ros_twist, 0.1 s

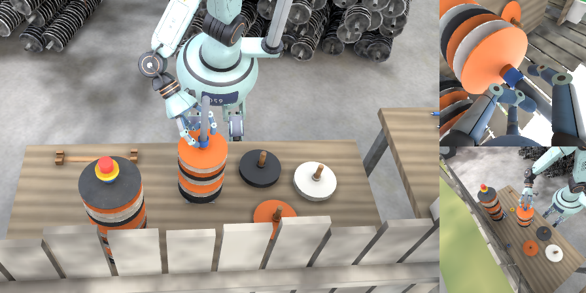R 434 -104 303, 59 53 -61, 46 40 79, 53, tips 0 28 102, 33 19 147, -32 19 147. Base. Camera 1224 -177 1335, -59 10 -80, 7 99 7

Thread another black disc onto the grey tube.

twist: {linear: {x: -0.104, y: -0.077, z: 0.055}, angular: {x: 0.00, y: 0.00, z: 0.00}}
gripper: {position: 0.053}
thumb: {thumb_x: 0.000, thumb_y: 0.000, thumb_z: 0.000}
index: {index_x: 0.000, index_y: 0.000, index_z: 0.000}
middle: {middle_x: 0.000, middle_y: 0.000, middle_z: 0.000}
cmd_vel: {linear: {x: 0.000, y: 0.000}, angular: {z: 0.00}}
